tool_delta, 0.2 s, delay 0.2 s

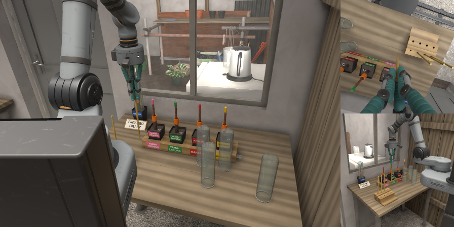R -159 396 866, -1 100 -2, -76 -2 -65, 6. Base. Camera 723, -3 48 87, 100 5 0

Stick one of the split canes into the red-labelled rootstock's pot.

R587422496501500500501 B500500500
